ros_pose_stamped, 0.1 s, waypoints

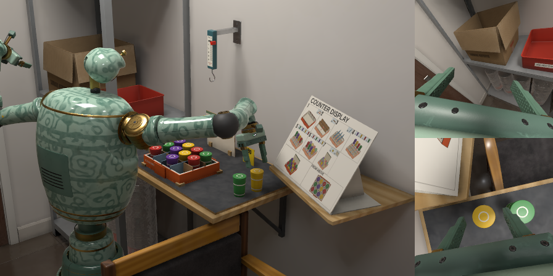R 435 -491 127, -8 -34 -94, -97 23 0, 72. L 185 631 423, 82 41 -41, 16 -83 -53, 110. Base. Camera -1296 -1654 1033, 72 59 -36, 63 -78 -1
right_pose: {position: {x: 0.4349, y: -0.4911, z: 0.1269}, orientation: {x: 0.611, y: -0.771, z: 0.110, w: 0.141}}
right_gripper: {position: 0.0724}
left_pose: {position: {x: 0.1846, y: 0.6311, z: 0.4231}, orientation: {x: -0.836, y: 0.062, z: -0.468, w: 0.281}}
left_gripper: {position: 0.1100}
base: {forward: 0.0000, left: 0.0000, turn_left: 0.000}

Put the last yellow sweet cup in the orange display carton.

right_pose: {position: {x: 0.4377, y: -0.4914, z: 0.0929}, orientation: {x: 0.611, y: -0.771, z: 0.111, w: 0.141}}
left_pose: {position: {x: 0.1849, y: 0.6314, z: 0.4226}, orientation: {x: -0.835, y: 0.061, z: -0.469, w: 0.281}}
base: {forward: -0.0001, left: -0.0005, turn_left: 0.001}
